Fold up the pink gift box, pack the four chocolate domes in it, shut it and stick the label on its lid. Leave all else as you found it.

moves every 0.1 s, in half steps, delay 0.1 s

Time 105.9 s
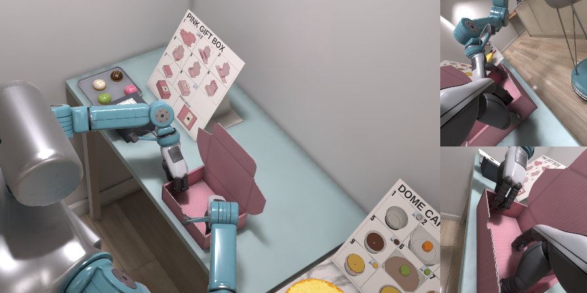C548 R529827469494600500511500599075t515502624i521591626m505591624e528787374 L501822495500600500440501580001t515458624i520443625m504442625e422769498

Lt503482493i500511496m500507497
Rm499502503 Lt501494498i500504499m500502499
Lt500501500i500499500m500499500
Rm499503503 Lt500501500i500499500m500499500
Lt500501500i500498500m500498500
Lt500502500i500498500m500498500
R499524494490502503500m499504503 Lt500507500i500494500m500495500
Lt501514500i500489500m500490500
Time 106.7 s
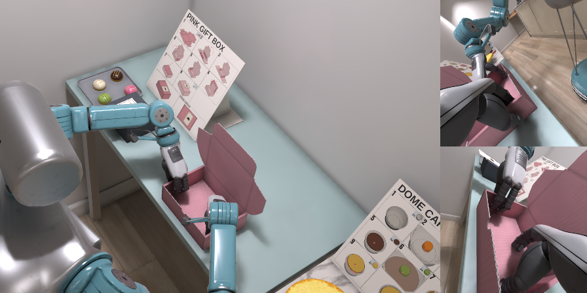C548 R528827469495600501511500599075t515502624i521592626m504591625e528788373 L501822495500600500440501580008t514462624i521439625m504439625e422769498

Lt501518500i500484500m500485500
Rm499505502 Lt500519500i500482500m500484500
Lt500517500i500484500m500485500
Li500492500m500491500
Rm499506502 Li500498500m500496500
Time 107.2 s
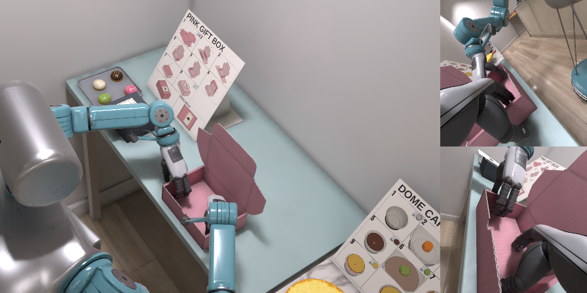C548 R528827469495600501512499599074t515502624i521592626m504591626e528788373 L501822495500600500440501580055t515487625i521415625m504418625e422770498

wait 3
Rm499507501
hold
L503496502
L503472502
L502446501
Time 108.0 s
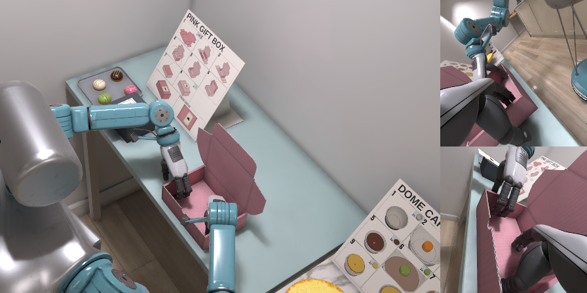C548 R528827469495600501512500599075t515502624i521592626m504591625e528788373 L501821495500600500440501580060t515490624i521415625m504416625e422769498

Rm499507502 L500436503
L501438506497496500500
L501452516492482501500
L500464526485466503500
Rm498507502 L500480536478448503500
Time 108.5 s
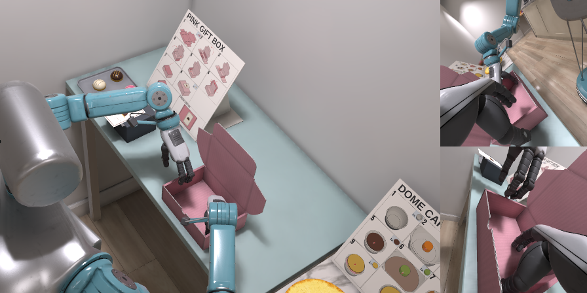C548 R528827469495600501512500599075t515502624i521592626m504591625e528788373 L501806497500600496434503575060t515490624i521415625m504416625e420765502

L500490543472438504500
Rm498508502 L496496545472436504500e453512515
Rm499508502 L497498543475438503500e453510515
L497498540475438503500
L498498539475440503500
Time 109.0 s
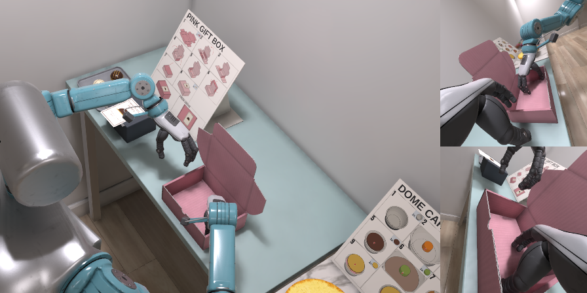C548 R528827469495600501512500599075t515502624i521592626m504592625e528788373 L500803506505596474405512527060t515490624i521415625m504416625e410767506

L497498540475440503500
L497500540474438505500
L497500543472434504500
L502500547470434502500
L512506547476446502500
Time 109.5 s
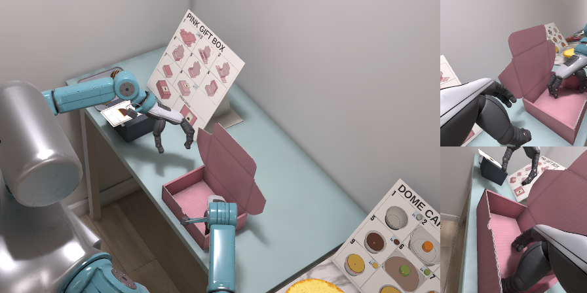C548 R528827469495600501512500599075t515502624i521592626m504592625e528788373 L500802516522589459406509468060t515490624i521415625m504416625e400771507

Rm499508503 L527512541483462502500
L544516529492480501500
Rm499509502 L556518516
L554514486
L543508465
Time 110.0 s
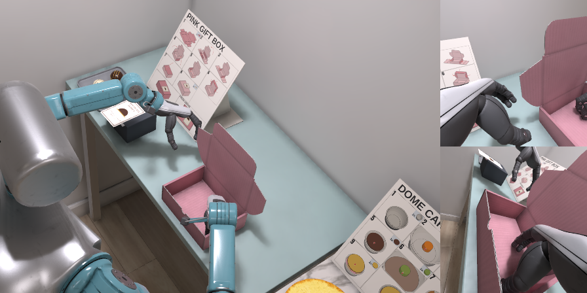C548 R528827469495600501512499599075t515502624i521592626m504591626e528788373 L509804523531584456416503446060t515490624i521415625m504416625e406771505

L523502470
L509502489
hold
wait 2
Rm499510501 L503504502
L505506504
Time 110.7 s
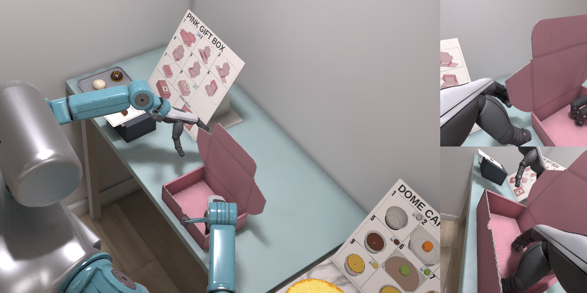C548 R528827469495600501512499599075t515502624i521592626m504592626e528788373 L513804518531584457416504447060t515490624i521415625m504416625e409772503

hold
hold
hold
L483502492
L466504479500502500500
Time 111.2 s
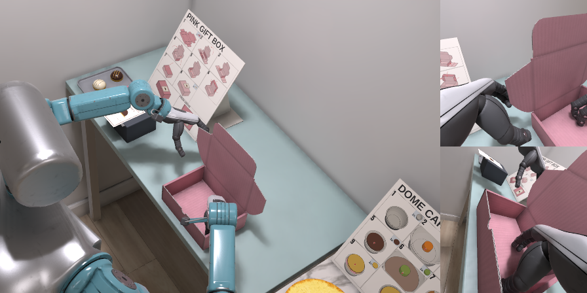C548 R528827469495600501512500599075t515502624i521592626m504592625e528788373 L513805518531584456416504447060t515490624i521415625m504416625e410772503

L460506474502504497500e444512510
L468508470504504495500
L477508464502506497500
L486506459501506496500i501502500
Rm499510501 L499504456502506494500i501503500
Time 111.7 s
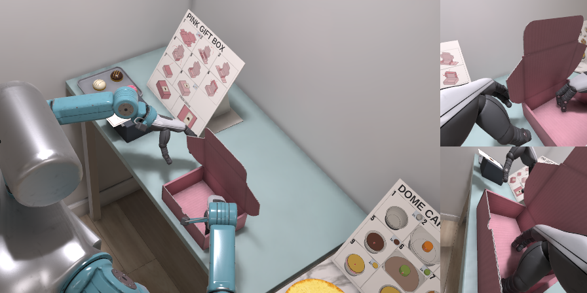C548 R528827469495600501512500599075t515502624i521592626m504592625e528788373 L504806510532585458414508450061t515490624i520414625m504416625e398775504

L510502455502506494500
L519500462502506494500i501503500
L524502468502506494500
L522504479
L515504491
